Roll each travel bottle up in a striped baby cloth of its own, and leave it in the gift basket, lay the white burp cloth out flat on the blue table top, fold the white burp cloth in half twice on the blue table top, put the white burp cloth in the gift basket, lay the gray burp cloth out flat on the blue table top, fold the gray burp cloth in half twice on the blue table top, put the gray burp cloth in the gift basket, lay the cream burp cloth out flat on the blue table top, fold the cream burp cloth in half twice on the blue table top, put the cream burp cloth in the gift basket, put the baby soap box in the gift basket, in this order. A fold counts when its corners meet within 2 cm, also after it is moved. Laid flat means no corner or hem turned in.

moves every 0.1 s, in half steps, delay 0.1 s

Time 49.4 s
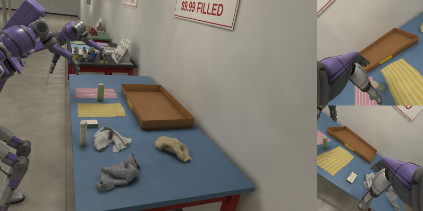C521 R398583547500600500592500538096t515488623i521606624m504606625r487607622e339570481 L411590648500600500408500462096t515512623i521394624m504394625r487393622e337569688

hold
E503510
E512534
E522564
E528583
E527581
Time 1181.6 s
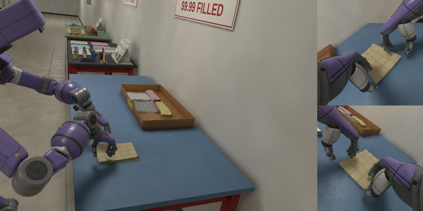C521 R459655487488599506579505562045t515517624i521577626m504577626r487577622e428622396 L447655517496599487400495495045t515483624i521423626m504423625r487422621e364614567

R487528495i500501500m500501500 L489530496
R492522497t500499500 L493522495
R496516499 L495516496
hold
L500502500
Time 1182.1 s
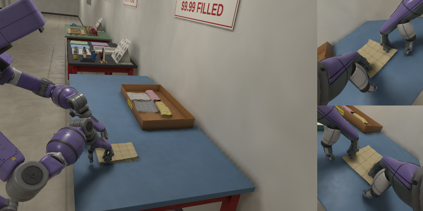C521 R457661486488599506579505562047t515516624i521578626m504578626r487578622e426624395 L445661516496599487400495495047t515484624i521422625m504422625r487422621e362616566

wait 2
R500502500m501500499 L500502500m501500500
hold
L500504500
R499502502
hold
R500504500 Lm500499501
Rm499500501
hold
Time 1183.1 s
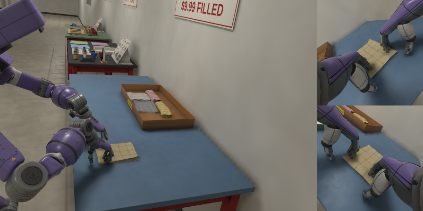C521 R457662486488599506579505562047t515516624i521578626m504578625r487578622e426624395 L445662516496599487400495495047t515484624i521422625m504422625r487422621e362616566

Ri500500499
Lm499499501
Rm500501501
hold
R496502499 L496504499
R491504497i500500501m500501500 L492504497m500498500
R485504495500500500500 L487504495
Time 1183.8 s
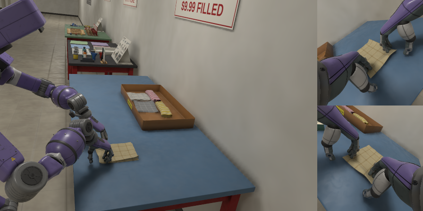C521 R456662486489599507579505562048t515516624i521578625m504579626r487578622e426624394 L445662516496599487400495495048t515484624i521422625m504421625r487422621e362616567

R479504492 L479504492500500500500
R476504491500500500500 L476504491
R474502490 L474504490500500500500m500501501
R472502490500500500500 L473504492500500500500
R472504490501500498500i500500499 L471504492500500500500
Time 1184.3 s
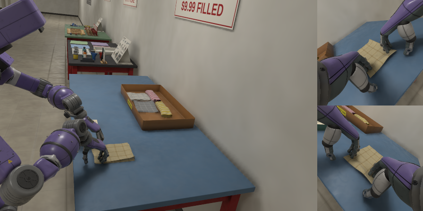C521 R450662484490599507579503562048t515516624i521578626m504579625r487578622e424626391 L438662513498599487400497495048t515484624i521422626m504420626r487422621e358617568

R472504490m500499500 L472504490500500500500m501502500
R472502490500500500500 L472504490500500500500
R472502488502500501500 L473504492500500500500
R472504490 L473504492500500500500
R472502490501500498500m500499501 L472504490
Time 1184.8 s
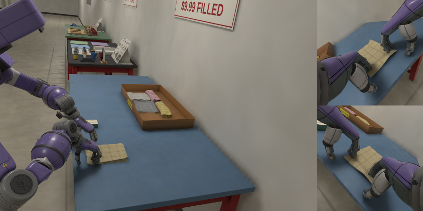C521 R443662481491599509579502562048t515516624i521578625m504579625r487578622e421627387 L432662511499599488400498495048t515484624i521422626m505421625r487422621e353618569

R472502490i500500501 L472504490500500500500
R474504490 L472504490501500498500m499501500
R474504490502500501500 L472504490
R474506490505500493500 L474506490500500494500
R476508491507500486500 L477508494502500484500m500501500
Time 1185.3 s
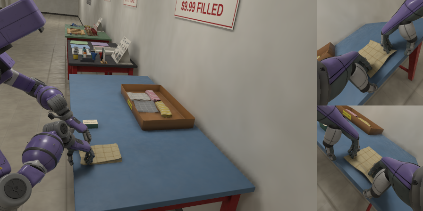C521 R437662479494599511579498562048t515516624i521579626m504579626r487578622e417629384 L426662509502599488400502495048t515484624i521422626m504422625r487422621e349619569

R477510492511500481500m500498500 L477510494504500478500
R479510492513500477500 L479510492505498474500
R482510491513502475500 L481512493506498472500
R484512492516502474500 L481512493507500469500
R483512494517500470500 L481512493508500467500
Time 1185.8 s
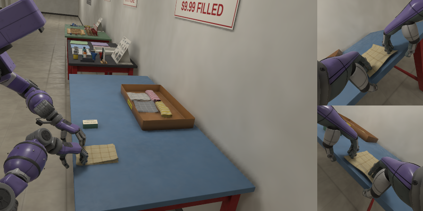C521 R432664477516596522576474559048t515516624i521579626m504578626r487578622e407632376 L422664507526596493404526495048t515484624i521422626m504421625r487422621e337623568

R483512494517500470500m501499499 L483514494506498466500
R485512495517502470500 L485514495505498468500
R488514498517502470500 L487514495505498468500
R488514498517502470500 L488514493506496466500m500502500
R488512498517504472500m499500500 L489514494506496466500
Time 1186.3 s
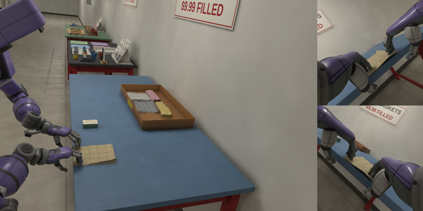C521 R430667477541584536566446552048t515516624i521579626m505578625r487578622e392637370 L419667506554584500416554495048t515484624i521421626m504421625r487422621e324629563

R490512498517504472500i500499499 L491514495505498468500
R492512499516502474500 L491514495505498470500
R494512500515502476500i500498499 L493512495504498472500
R494512498516502478500 L495512496503498475500
R496510499515500482500 L497512497502500477500
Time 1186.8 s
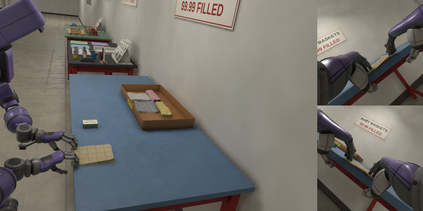C521 R428669477559567546553426541048t515516624i521579625m504578625r487578622e381640370 L418669505574567504433574496048t515484624i521421626m504422626r487422621e317634556

R497510501512500485500 L497510497501500479500
R497508501509500486500i499498501m500500501 L497510497500500483500m501502500
R497508501509500488500 L499510497501500485500i500502500
R499508502508500490500i500497500 L501508498500500487500
R502506501507500492500i500496500 L503508499500500489500i500503499m500503499
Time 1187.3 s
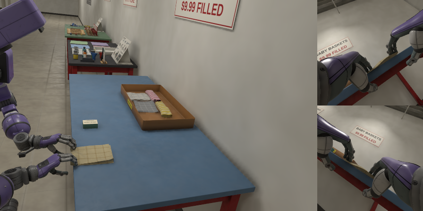C521 R428670477566554551543416533049t515516624i520580626m504579626r487578622e380642372 L418670505584554505446584497049t515484624i521420626m504421626r487422621e317636553

R502504501504500495500m501498500 L502506501500500494500
Ri500495500
R502504501500500500500m501498499 L500504500i500504500
Rm500498499
Ri501495499 Lm500503499
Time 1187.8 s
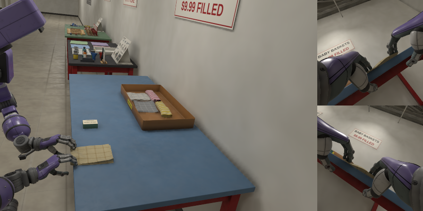C521 R428670477568551553540414531049t515516624i521579626m504579625r487578622e380642373 L418670505586551505449586497048t515484624i521421625m504421625r487422621e317637553

Lm500504499
Ri501494499
Li499505500
R500502500i500497500m500498500 Li500504500m500503500
R498502499i499496500 L498504499i500503500
R496502499t500501500i499498500 L496504499t500499500i500501500r500501500
R494502498t500504500i500497500r500495500 L494502498t500496500i500503500m500501500r500505500
R495502496t500501500i500499500r500499500 L492502497t500499500i500501500r500501500
R495500496t500502500i500498500r500497500 L492502497t500498500i500502500r500503500
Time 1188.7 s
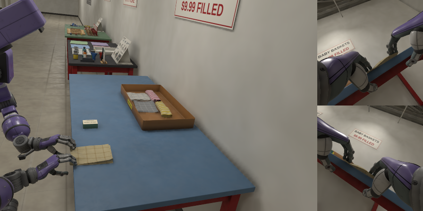C521 R427670477568551553541414531047t515517624i521580625m504579626r487576622e379642372 L417670505586552505448586497047t515483625i521420625m504421626r487424621e316637553

R495500496t500507499i500495499m500497499r500497500 L494502498t501492499i500505499m500504499r500502500
R495500496t500499500i500496500m500497500r500501500 L494500498t500500499i500504500m500504500r500499500
R495500496t500498500m500498500 L492500497t500496500i500503500m500502500r500501500
Lt499504500m500502500r500498500
Li500502500m500503500
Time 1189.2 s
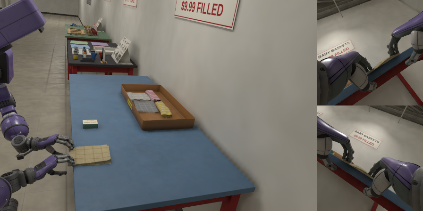C521 R426670476568552553541414532044t515518624i521576626m504577625r487576622e379641371 L415670504585552505448586497042t515479624i521423625m504422626r487425621e315636553

Rm500498500 Li500502500
Li500502500
Lm500503499
Li500502500
Rt500501500i500497500m500497500r500498500 Lt500499500i500503500m500504499r500501500
R501498503t500503500m500498500r500494500 L502500501t500498500i500502500m500502500r500505500
R503496503t500501500i500498500r500498500 L504498501t501493499i500504499m500503499
R503496503t500504500i500496500m500495500r500497500 L504496501t500497501i500504500m500504500r500502500
